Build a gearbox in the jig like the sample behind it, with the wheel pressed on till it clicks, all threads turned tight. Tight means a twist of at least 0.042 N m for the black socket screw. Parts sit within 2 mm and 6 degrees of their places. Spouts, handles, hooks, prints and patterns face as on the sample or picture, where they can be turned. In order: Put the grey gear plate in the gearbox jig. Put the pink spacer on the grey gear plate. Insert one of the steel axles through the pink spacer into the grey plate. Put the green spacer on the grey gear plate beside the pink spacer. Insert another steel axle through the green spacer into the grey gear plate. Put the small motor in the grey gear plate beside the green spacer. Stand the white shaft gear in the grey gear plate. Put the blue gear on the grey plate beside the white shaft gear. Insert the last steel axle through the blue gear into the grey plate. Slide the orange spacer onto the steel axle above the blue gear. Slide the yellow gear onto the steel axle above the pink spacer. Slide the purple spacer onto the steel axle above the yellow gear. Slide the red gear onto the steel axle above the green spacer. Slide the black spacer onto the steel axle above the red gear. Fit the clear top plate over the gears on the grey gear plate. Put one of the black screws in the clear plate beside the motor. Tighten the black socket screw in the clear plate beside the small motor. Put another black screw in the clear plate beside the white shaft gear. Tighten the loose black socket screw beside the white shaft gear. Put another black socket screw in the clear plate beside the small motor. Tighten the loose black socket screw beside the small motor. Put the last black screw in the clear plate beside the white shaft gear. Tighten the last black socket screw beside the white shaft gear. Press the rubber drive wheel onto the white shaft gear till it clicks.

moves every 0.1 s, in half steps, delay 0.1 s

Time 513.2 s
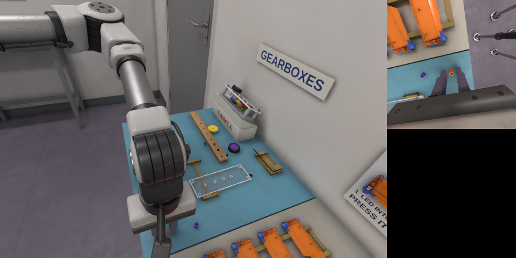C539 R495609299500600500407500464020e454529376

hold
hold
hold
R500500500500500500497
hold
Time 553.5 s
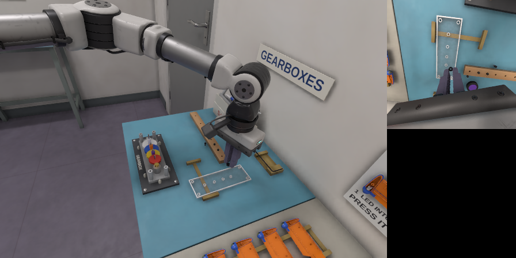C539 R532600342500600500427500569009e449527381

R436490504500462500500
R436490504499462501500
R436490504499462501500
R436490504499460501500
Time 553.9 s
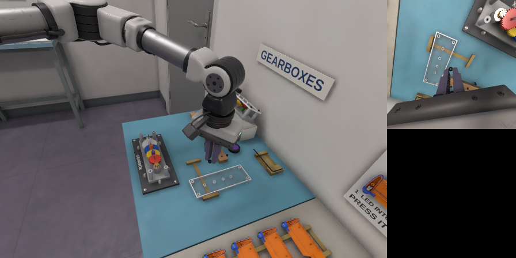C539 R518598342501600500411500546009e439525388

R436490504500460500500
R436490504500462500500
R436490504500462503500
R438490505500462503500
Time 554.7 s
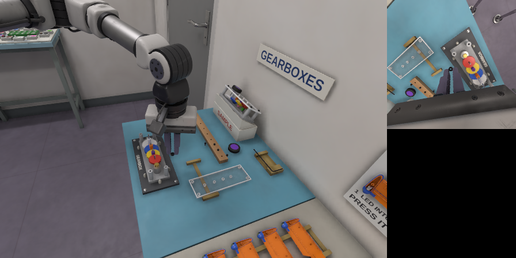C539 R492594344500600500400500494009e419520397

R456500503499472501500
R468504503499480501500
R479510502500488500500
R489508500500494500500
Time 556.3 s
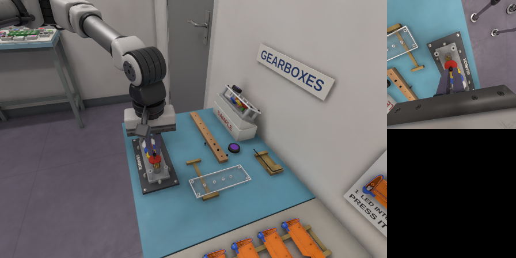C539 R483597345500600500404500474009e413522399

R500512500
R500512500
R500510500
R500506500
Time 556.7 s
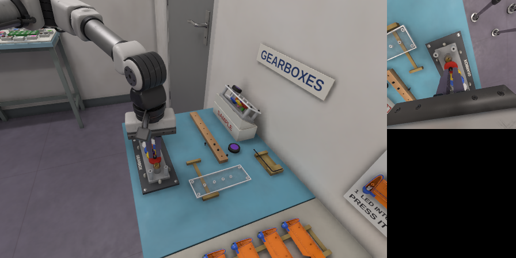C539 R483600345500600500404500474009e413523399

hold
hold
R500502500500500500510
R500500500
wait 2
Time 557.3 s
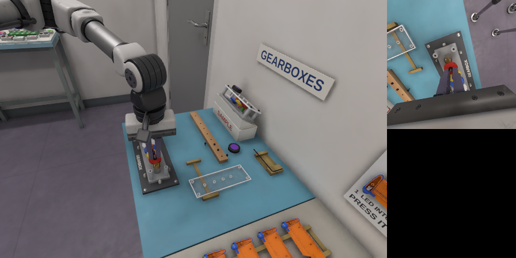C539 R483600345500600500404500474018e413523399

hold
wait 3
R501486499
R503472500500498500540
R508464497500490500540
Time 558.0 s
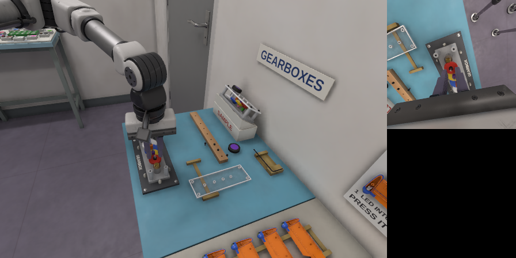C539 R484597345500600500404500473019e413522399

R517470496501480501540
R527482495501472501540
R534494493500466500528
R535502492500462500500
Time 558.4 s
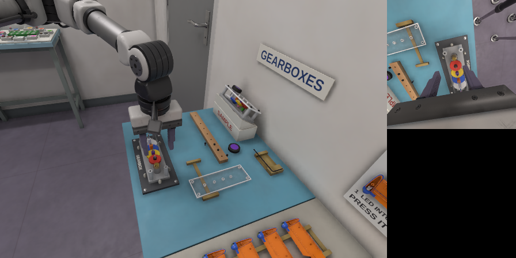C539 R488593344499600500410500457068e417520398

R535506492500460500500e531514490
R537510493500460500500
R537510493500460500500
R538508491501462499500
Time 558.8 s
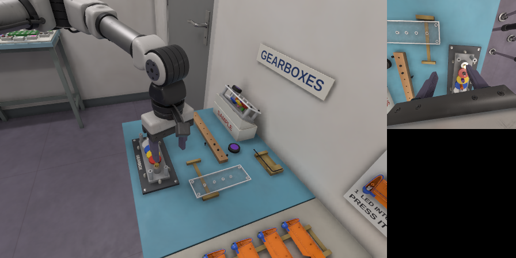C539 R496595342499600500426500433068e424522395

R535510492501462499500
R535510492500460500500
R537510493500460500500
R537510493501462501500
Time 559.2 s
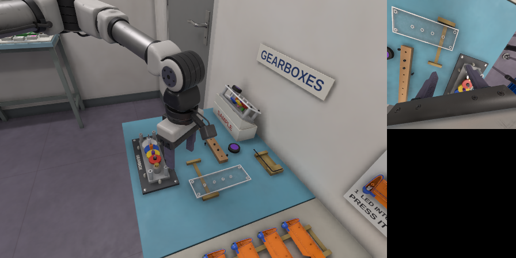C539 R503597340499600500447500415068e431524392

R537510493500462500500
R535510492500462500500
R535510492500460500500
R536508490500460500500
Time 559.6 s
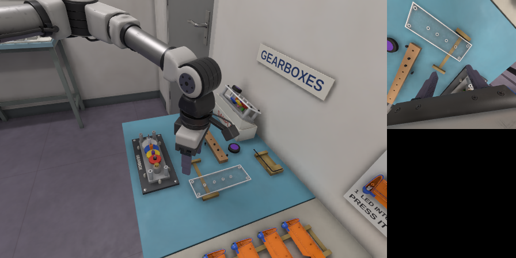C539 R510599339499600500472500404068e437525389

R538508491500462500500
R537510493500462500500
R537510493500462500500
R537510493500460500500
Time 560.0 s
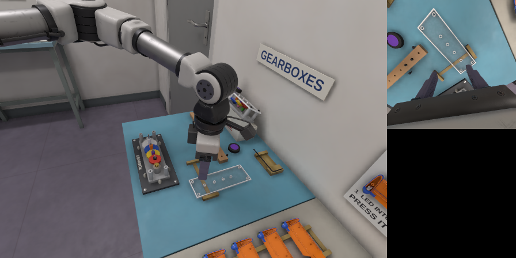C539 R518600337498600500499500400068e443527385

R535510492501460501500
R535510492501462501500
R534510493500464500500
R530512495500468500500
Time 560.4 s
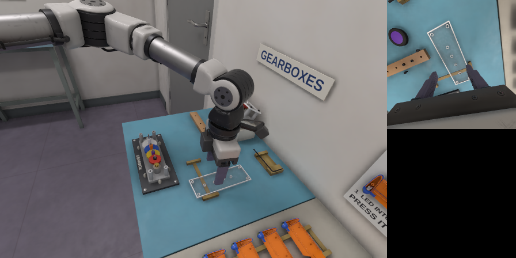C539 R525602336497600500526500404068e449529380

R524514495500474500500
R517516496500482500500
R510514498501490499500
R504508498501496499500
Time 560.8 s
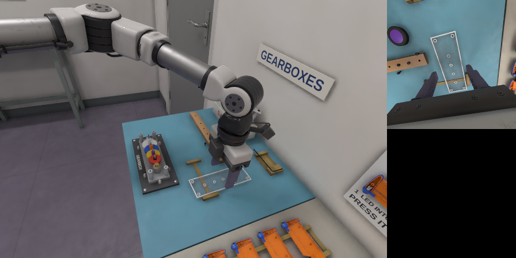C539 R529605335498600499540500408068e452530378

hold
R500500500
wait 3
R499510499
R499520499501500501500
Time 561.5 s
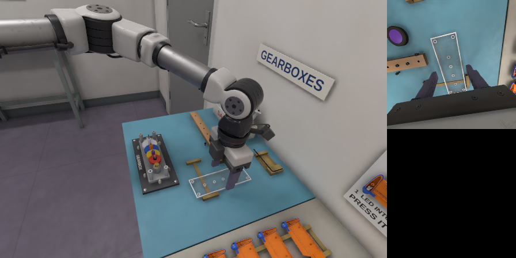C539 R529606335498600500540501408068e452531378

R499524499
R500518500
R499510499
hold
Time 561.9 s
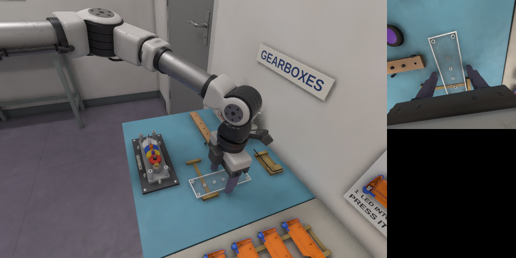C539 R529610335497600500540501408068e453533377

hold
R500500500500502500484
hold
hold
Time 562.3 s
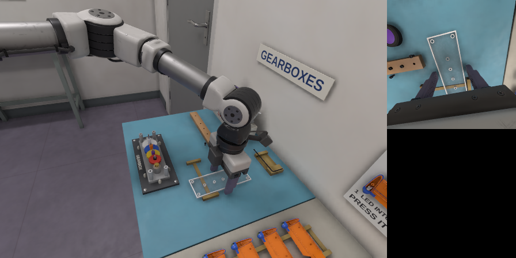C539 R529610334497600500539501408068e453533377

hold
hold
hold
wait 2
R500484500
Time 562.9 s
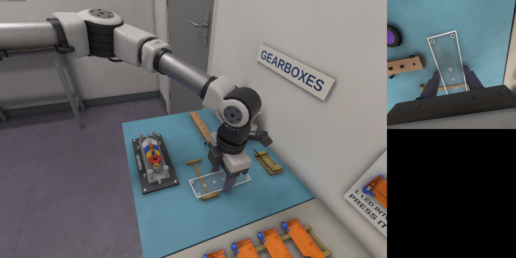C539 R529610335497600500539501408055e453533377

R500466500
R499446501
R494438503499504501500
R486442506500514500500
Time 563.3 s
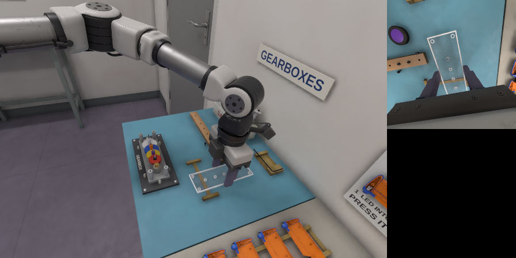C539 R528601335497600500538501408055e452528378

R475460509500524500500
R465476511500532500500
R461486513500536500500
R461492513500540500500
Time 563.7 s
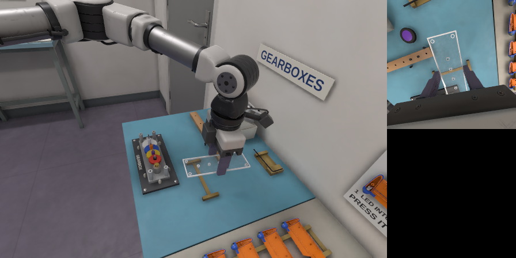C539 R522595337498600501519501402055e446524383

R461496513500540500500
R460496514500538500500
R460496514500538500500
R460496514499538501500
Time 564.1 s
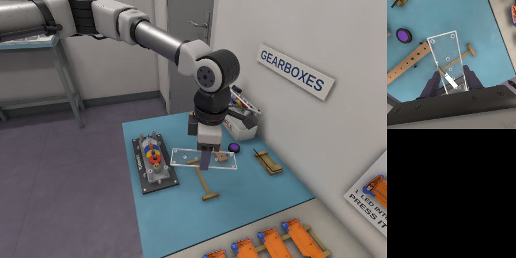C539 R514594340498600502491501400055e439522388

R460498514499540501500
R460498514499540499500
R459496512499538499500
R459496512500538500500
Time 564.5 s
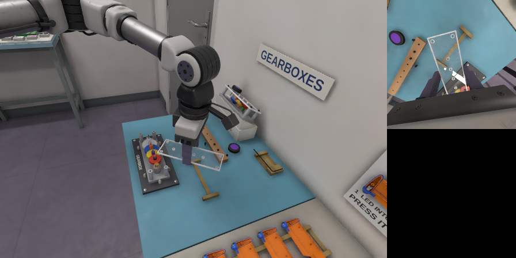C539 R506593342499600501464501407055e432522392

R461496513500538500500
R460496514500538500500
R460496514499538501500
R460496514499540501500
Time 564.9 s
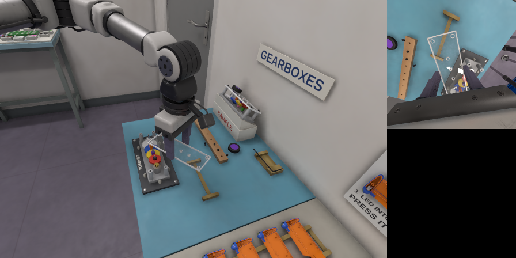C539 R497592345499600501440501420055e424520395

R460496514500540500500
R460496514499538499500e458504513
R459498512500538500500
R461498513499538501500
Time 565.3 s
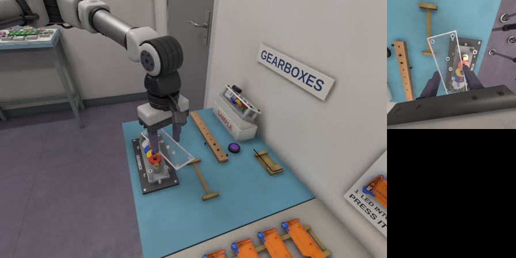C539 R489592348500600501420500439055e415520398

R462498514499536501500
R468502511499532501500
R473506508500526500500
R482508505500518500500
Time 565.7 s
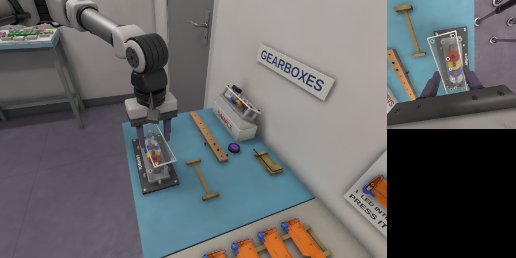C539 R482592350499600500409499459055e408520400

R489510503500510500500
R496508502500504500500
R499504501
hold
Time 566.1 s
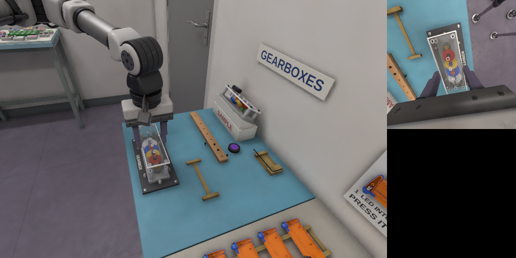C539 R481594350500600500407500464055e407521400

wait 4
R500504500
R500508500
R500512500
R500512500
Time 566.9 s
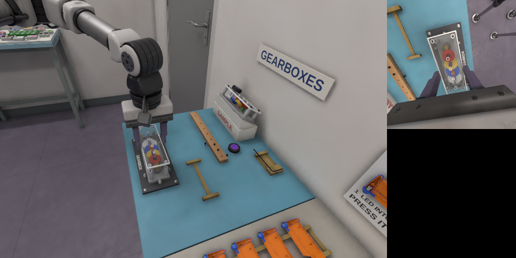C539 R481595350499600500407499464055e407521400

R500512500
R500512500
R500512500
R500512500
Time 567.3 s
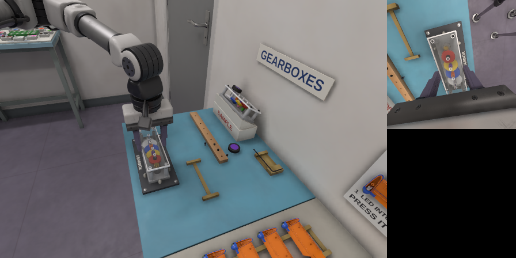C539 R481597351499600500407500464055e407523400

R500510500
R500506500
R500500500
hold
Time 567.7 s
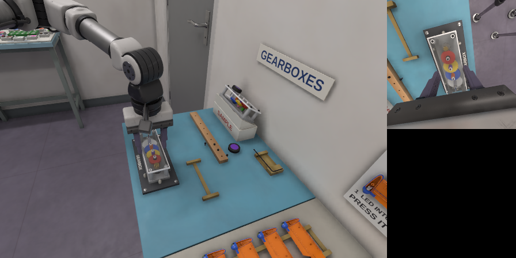C539 R481599351500600500407500464055e407523400

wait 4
R500500500500500500510
R500500500500500500509
hold
hold
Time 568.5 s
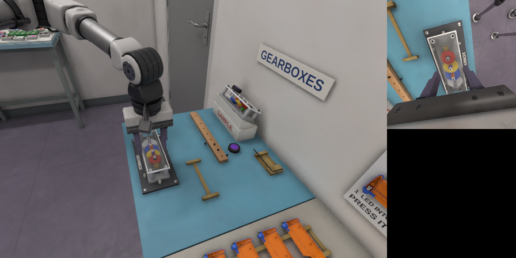C539 R481599351499600500407500464065e407523400

hold
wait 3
R500486500
R501472501500498500460
R507466504500490500460
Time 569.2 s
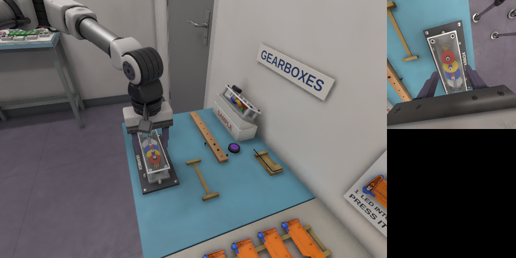C539 R481597351500600500407500464064e407522400

R516470506500482500460
R525482512500472500500
R530494514500466500463
R533504514500462500500
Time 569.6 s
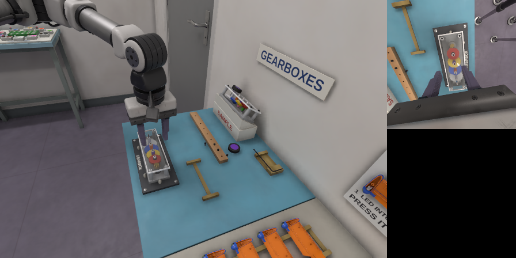C539 R484592352500600500413500450034e409520400

R533508514500462500500
R532510516500460500500
R532510516500460500500
R532512516500462500500
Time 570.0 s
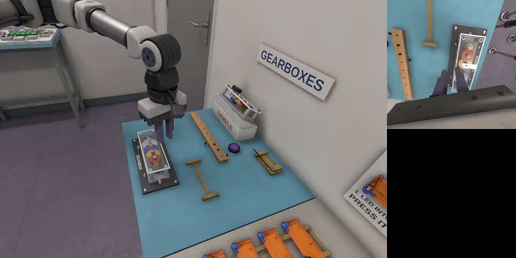C539 R491593355499600500430500428019e413521399

R533512514500462500500
R533512514501462499500
R532510516501460499500
R532510516500462500500
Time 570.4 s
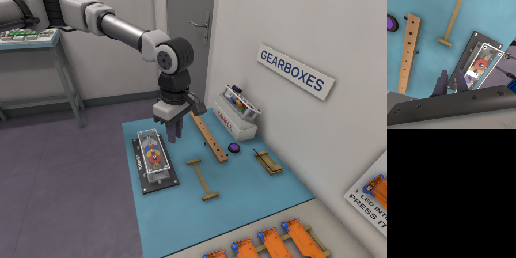C539 R498596358500600500452500412019e418523397

R532510516500462500500
R533510514500462500500
R532510516501460499500
R532510516501460499500
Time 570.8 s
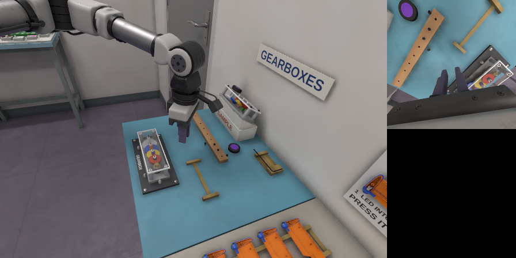C539 R504598362500600500478500402019e422524396

R532512516500462500500
R535512516500462500500
R533512514500462500500
R532510516500462500500
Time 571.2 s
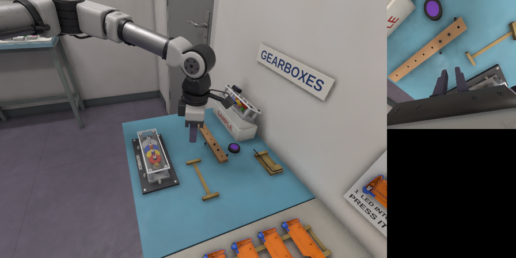C539 R511600365500600500506500400019e427526394

R530512514500464500500
R527512512501468499500
R522514509501474499500
R514514508500482500500
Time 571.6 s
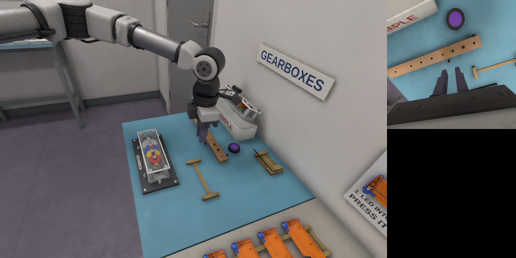C539 R517602367500600500529500404019e431528392

R509514505500490500500
R504510501
R501504501501498499500
R500500500
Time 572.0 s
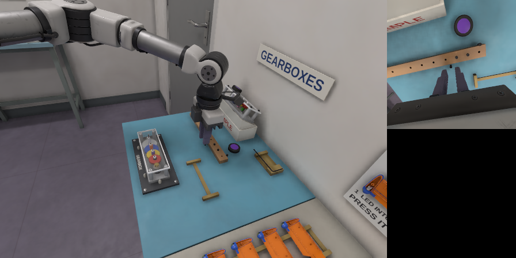C539 R519605368500600500536500407019e432529392

hold
hold
R500510500
R500520500
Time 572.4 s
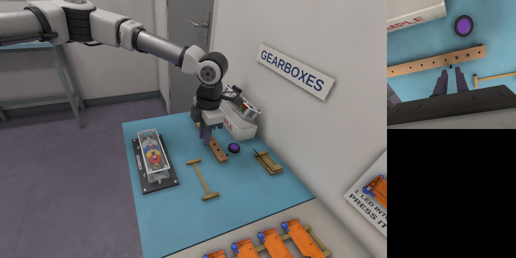C539 R518605368500600501536500407019e432529392

R500524500
R500518500
hold
hold
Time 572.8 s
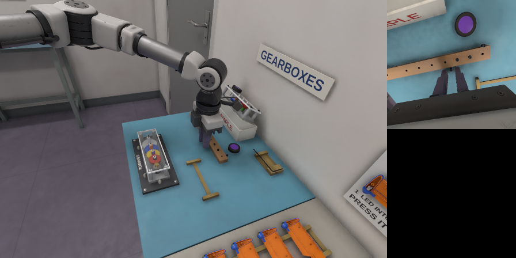C539 R518609368500600501536500407019e433531391

R500500500
R500500500500500500481
hold
hold
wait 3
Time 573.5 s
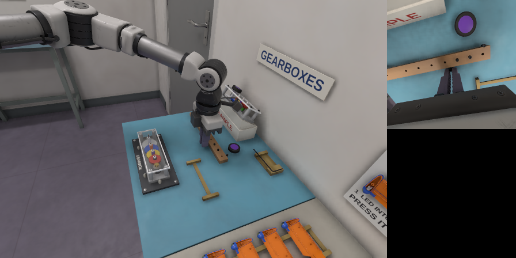C539 R518609368500600501536500407006e433531391

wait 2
R499488499
R496476496
R487460482
R472454466
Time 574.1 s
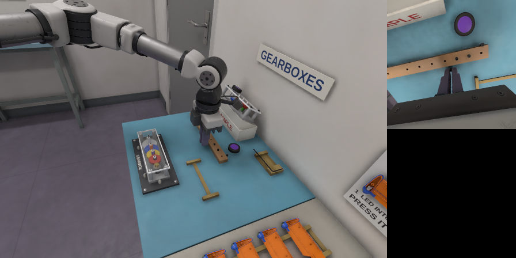C539 R518606368500600501536500407005e432529392

R454456444499500501500
R442464430e471486514
R436470422
R436478422
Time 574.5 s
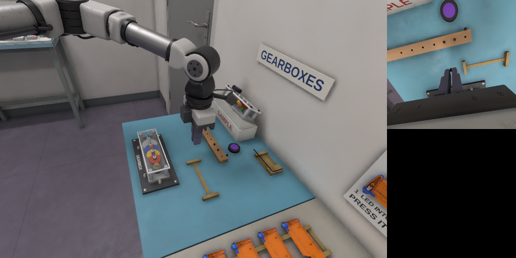C539 R508597356500600500536500407005e426525394

R437482423
R442484427
R449490437
R458496451
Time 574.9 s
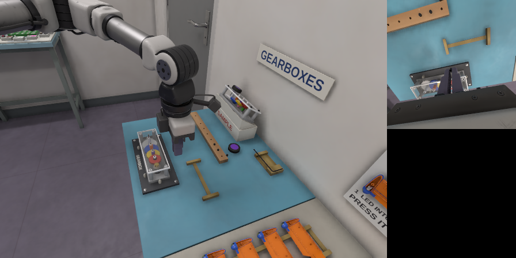C539 R496594341500600500536500407005e425522395

R473502467
R485506481
hold
hold
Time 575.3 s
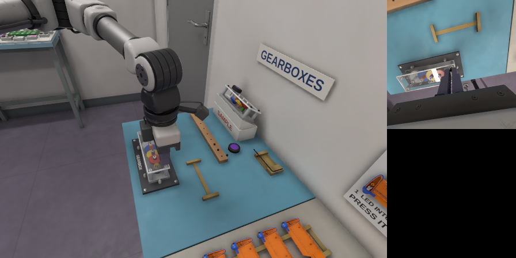C539 R491594335499600500536500407005e425522395

R500500500
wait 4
R501502501
R501504501
R501508501
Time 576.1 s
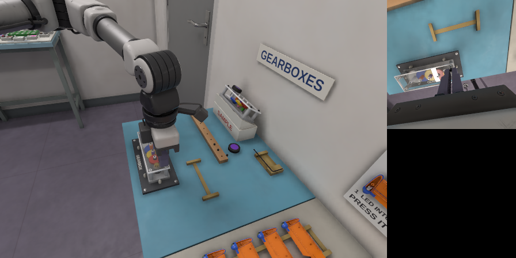C539 R491595335499600500536500407005e425522395

R500512500
R500512500
R499508499
R499504499
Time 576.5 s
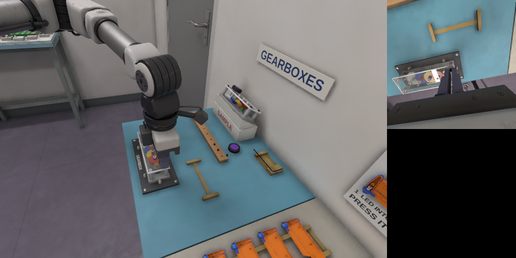C539 R491597335499600500536500407005e425523395

R499504499
R500506500
hold
R500500500
